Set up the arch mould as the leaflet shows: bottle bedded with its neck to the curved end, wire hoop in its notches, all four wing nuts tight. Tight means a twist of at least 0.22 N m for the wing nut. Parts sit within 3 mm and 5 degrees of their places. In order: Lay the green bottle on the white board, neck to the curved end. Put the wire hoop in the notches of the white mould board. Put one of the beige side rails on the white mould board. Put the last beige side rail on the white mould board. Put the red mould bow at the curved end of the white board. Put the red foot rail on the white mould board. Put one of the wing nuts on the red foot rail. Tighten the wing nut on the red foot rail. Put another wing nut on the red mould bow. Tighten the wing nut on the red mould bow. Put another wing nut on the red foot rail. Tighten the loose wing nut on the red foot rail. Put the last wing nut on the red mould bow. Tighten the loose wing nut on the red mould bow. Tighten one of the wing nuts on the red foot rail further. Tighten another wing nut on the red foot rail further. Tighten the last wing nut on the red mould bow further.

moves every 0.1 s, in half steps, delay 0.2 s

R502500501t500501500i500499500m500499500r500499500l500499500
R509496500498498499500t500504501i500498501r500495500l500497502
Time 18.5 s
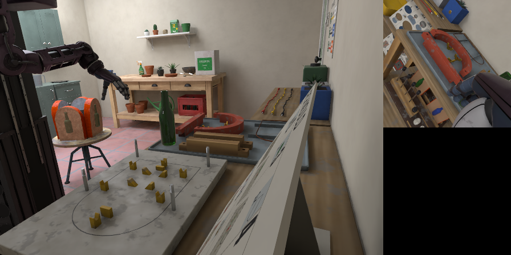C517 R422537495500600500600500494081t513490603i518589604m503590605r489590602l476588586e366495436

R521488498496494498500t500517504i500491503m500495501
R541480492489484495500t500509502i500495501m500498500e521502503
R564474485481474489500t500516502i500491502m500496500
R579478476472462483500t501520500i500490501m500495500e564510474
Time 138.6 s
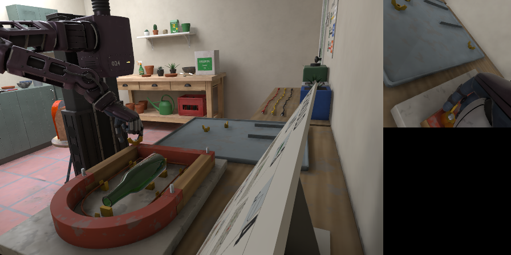C517 R451558426500600501600500501027t513511605i514565605m506537562r492534555l482533550e371484406

R477500477i498503500
R480500491i498500500
R489500500i499497500
Ri499495500
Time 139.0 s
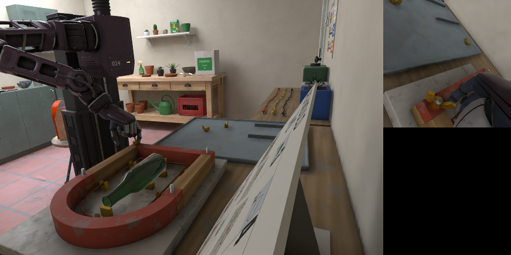C517 R448558421500600501600500501031t513511605i513573605m506537562r492534555l482533550e367484407

Ri499493500
Ri499492500
Ri499491500
Ri500491500
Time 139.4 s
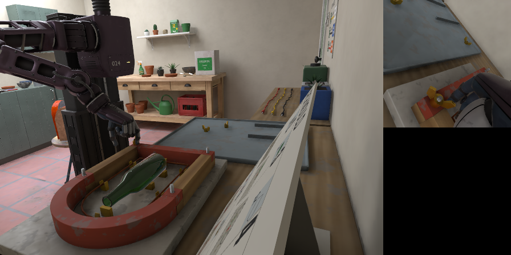C517 R448558421500600501600500501031t513511605i512573605m506537562r492534555l482533550e366484408

Ri500491500
hold
Ri501492500
Ri501492500
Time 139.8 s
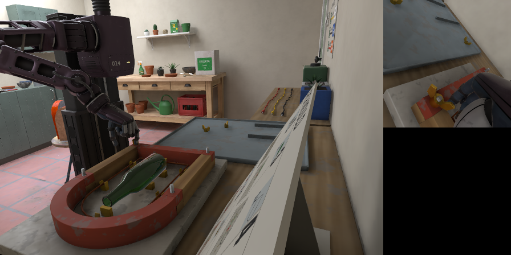C517 R448558421500600501600500501029t513511605i512570605m506537562r492534555l482533550e366484408

hold
Ri501492499
hold
Rt500504500i501497500
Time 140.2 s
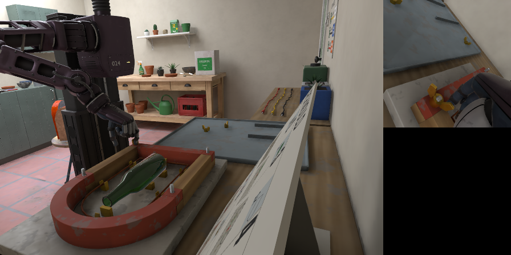C517 R448558421500600500600500501029t513511605i512568606m506537562r492534555l482533550e366484408

R499492502i500499500
R503482503t500505500i500501500
R518468504t500505500
R536458507500498500500t499500500i500499500
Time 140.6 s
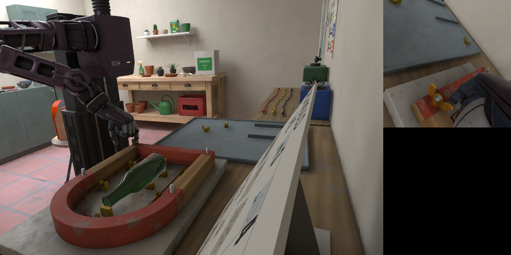C517 R448557421500600500600500501026t513514605i513569605m506537562r492534555l482533550e366484408

R569458513t500509498i501489499m500500499r500500499l500500499
R595468523500496500500t501521494i502476495m500500497r500500497l500500498e598484467
R619482538500494500500t500501500i500495500m499500500r499500500l500500501
R629492555498494499500t500503500i500497500r500500501l500500501
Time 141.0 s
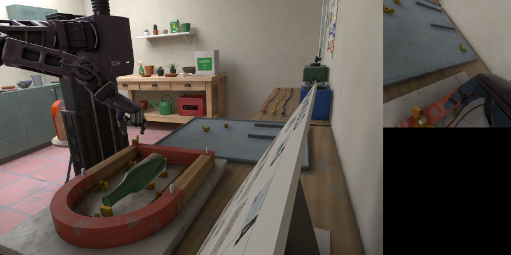C517 R456550422500600500600500502017t513520604i513562605m506537562r492534555l482533549e371482406

R630502576498494499500t500489502i499508502m500500502
R625508588500494500500t500494501
R620510599501492498500e653516520
R611512604501492498500e645518534
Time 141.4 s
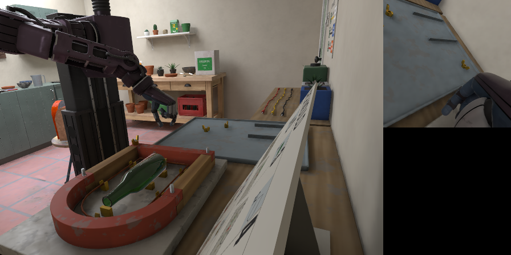C517 R480549433499600500600501506011t513523604i513558605m505537562r492534555l482532550e398481401

R600516615499492497500e637522546
R585518623498492499500
R568522633499492497500
R554528638501492498500
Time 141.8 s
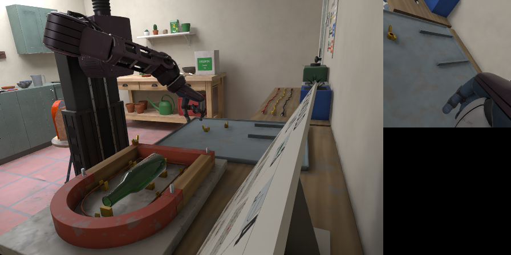C517 R501552454499600500599501511016t513519604i513560605m505537562r492534555l482532550e427485407

R535536634501490498500e586548573
R518542626501490498500e569546570
R502546599498492499500
R492546571
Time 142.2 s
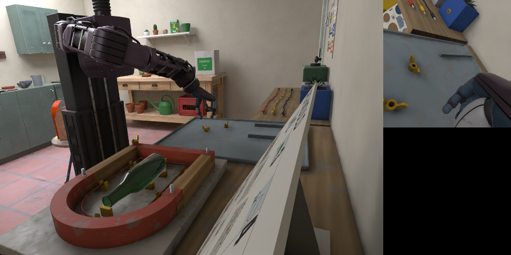C517 R510557479499600500599501517016t513519604i513560605m505537562r492534555l482532550e447493421

R491536540
R494526517501498498500
hold
hold
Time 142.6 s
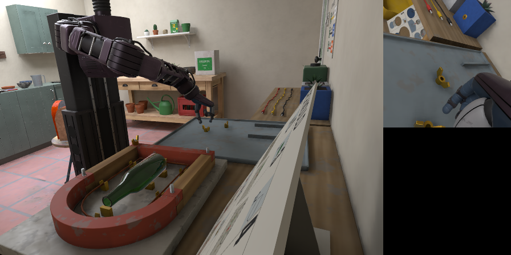C517 R510565491499600499598501519016t513519604i513560605m505537562r492534555l482532550e454501430

R499500502
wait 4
R497500501
hold
hold
hold
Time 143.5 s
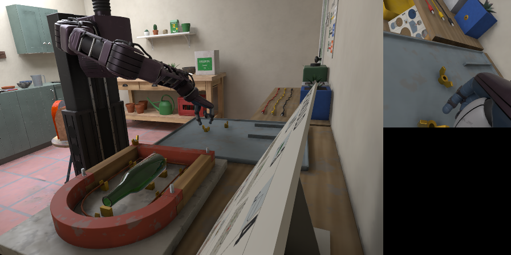C517 R509567491500600500598500520016t513519604i513560605m505537562r492534555l482532550e453502431

R501504503
R501512503
R503524503
R502530501
R501528503
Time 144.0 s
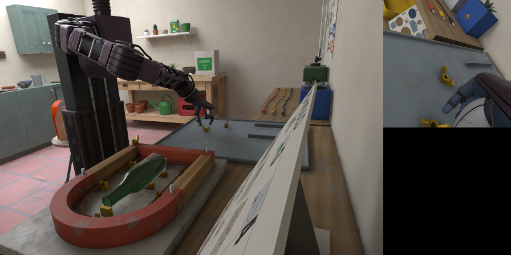C517 R509568491500600500598500520016t513519604i513560605m505537562r492534555l482532550e453503431

R499520502
R499510502500502500500
R499504502
hold
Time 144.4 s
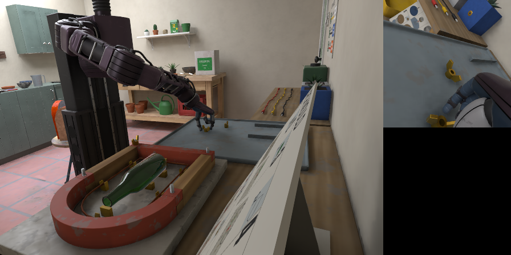C517 R510573492500600500598500520016t513519604i513560605m505537562r492534555l482532550e453506432

hold
Rt500505500i500496500
hold
Rt500505500
Rt500504500i500496500
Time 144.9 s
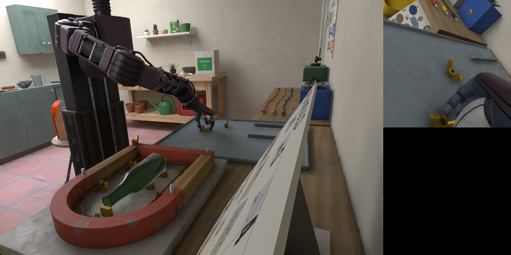C517 R510573492500600500598500520013t513521604i513558605m505537562r492534555l482532550e453507432

Rt500503500i500496500
Rt500503500
Rt500504500i500496500
Rt500504500i500496500
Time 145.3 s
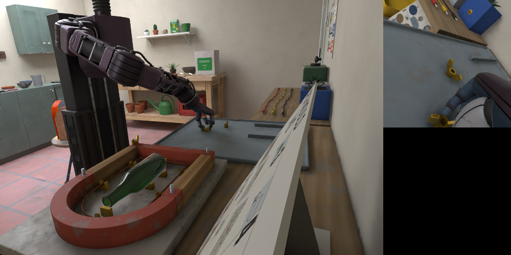C517 R510573492500600500598500520006t513526604i513553605m505537562r492534555l482532550e453507432

Rt500502499i500498499
Rt500508497i501493497m500500498r500500499l500501499
Rt501513495i502487495m500500497r500500497l501500498
Rt501514495
Ri502487496m500500497l501500498
Rm500500497r500500498l501500498
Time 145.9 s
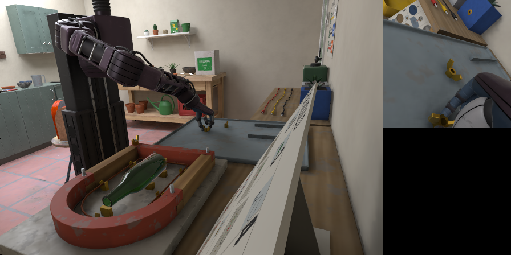C517 R510573492500600500598500520004t513528604i513552605m506537561r492534554l482533549e453507432

Rr500500498
Rm500500497r500500498l500500498
hold
Rm500500497r500500498l500500498
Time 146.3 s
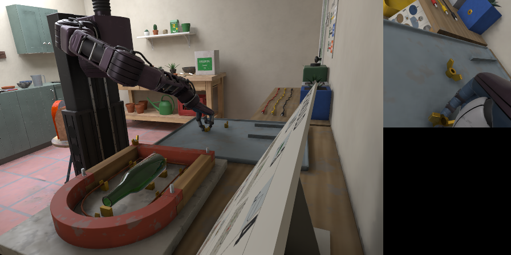C517 R510573492500600500598500520003t513529604i513552605m506537557r492534551l483533546e453507432

R499496502
R499488502
R499476497m500501498r499501498l500501499
R499462488500504500500e500470485
R494456469500514500500e490468474
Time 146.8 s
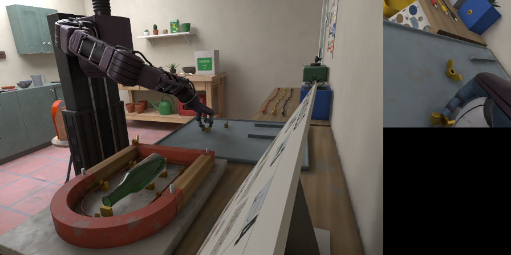C517 R510572492500600500598500520003t513529604i513552605m506537554r492534549l483533544e453507432

R488458442500526500500e474472460
R483468411500538500500e457482450
R480474384500548500500e443482442
R475480369500554500500e434486442
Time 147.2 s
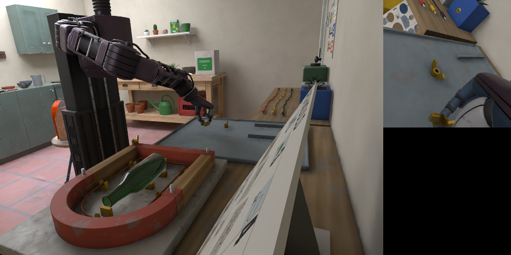C517 R508564484500600500600500508004t513529604i513552605m506538552r491534548l482534544e448501425

R473482363498556499500e431488448
R475482364498558499500e433486453
R475482364498558499500e437482459
R476482362498558499500
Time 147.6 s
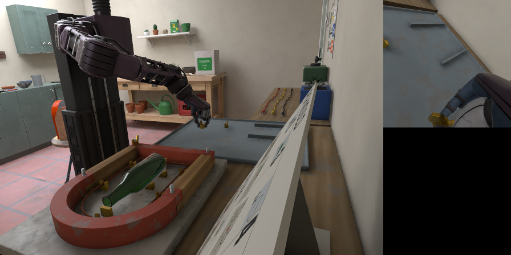C517 R505561461501600500597500477004t513529604i513552605m506538552r491534548l482534544e439499416

R474482361498558499500
R475482360498560499500
R476482362498558499500e458482481
R476482362498558499500e476462485
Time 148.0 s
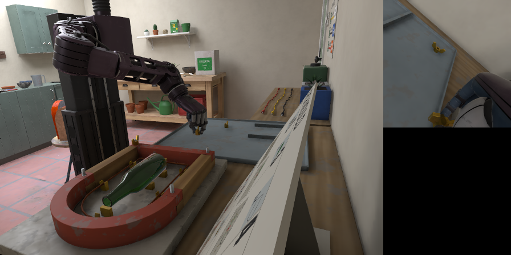C517 R499557431501600500579499438003t513529604i513552605m506538552r491534548l482534544e424495408

R474482361497558501500e482460487
R474480361497558501500e491462491
R474480361497558501500e495474496
R476478362498558499500e504486500
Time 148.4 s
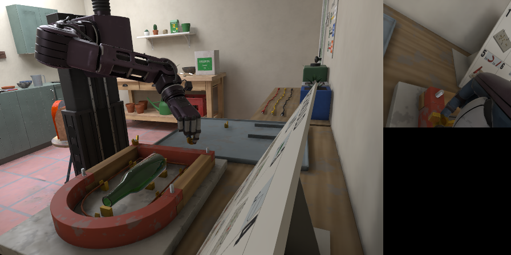C517 R496554407501600499553498415003t513529604i513552605m506538552r491534548l482534544e421490406

R476480362498560499500e514494504
R475484369497556501500e529500509
R478490378496552500500
R481496400496542500500
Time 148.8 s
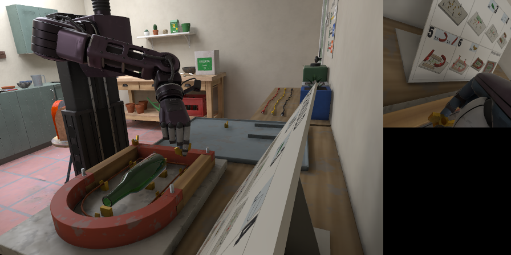C517 R491551380501600498517498401003t513529604i513552605m506538552r491534548l482534544e421487405

R488508429497532501500
R493514457497518501500
R498516484
R499512497498502499500
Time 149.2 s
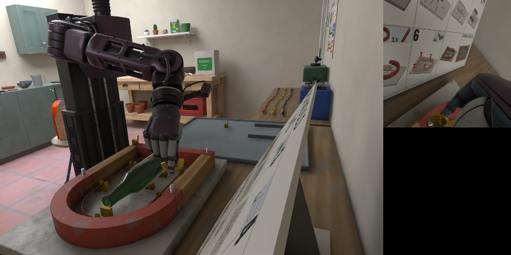C517 R487550359500600498487497401003t513529604i513552605m506538552r491534548l482534544e429489408

Rt501512497i502486495r500501499l500501499
hold
hold
hold
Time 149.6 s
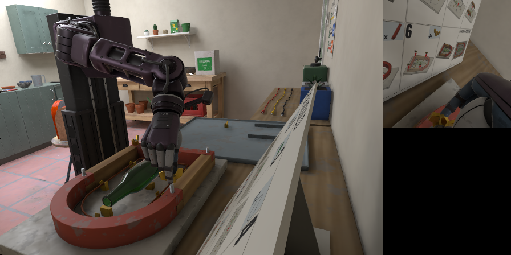C517 R487553356500600497483497401004t513528604i513551605m506538552r491535547l482534543e431491410

hold
hold
R500498504
R500496504
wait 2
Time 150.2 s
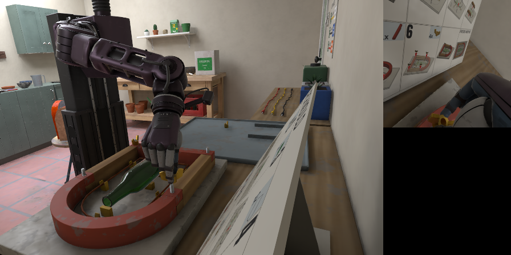C517 R487553356500600497484497401004t513528605i513551605m506538552r491535547l482535543e431491410

hold
hold
R497500503503500499500
R494500504503500497500
R495504502
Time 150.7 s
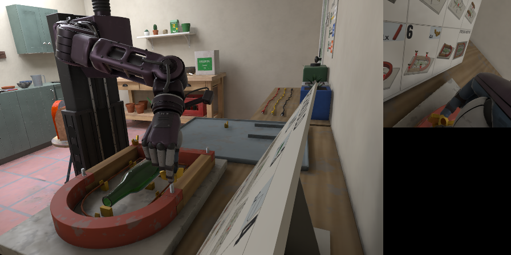C517 R487553357500600497484497401004t513528605i513551605m506538552r491535547l482535543e431491410

R497506503
R499510502
R499510502
R499510502
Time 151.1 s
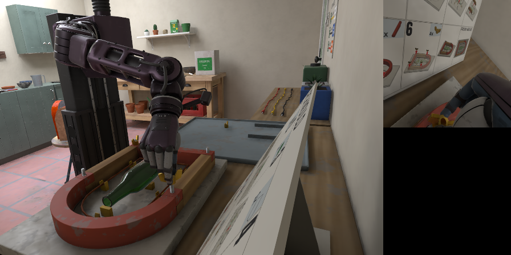C517 R486554357501600499484499401004t513528605i513551605m506538552r491535547l482535543e430492410

R498508504
R498508504t502513495i502487495r500501500
R498508504
R501508503
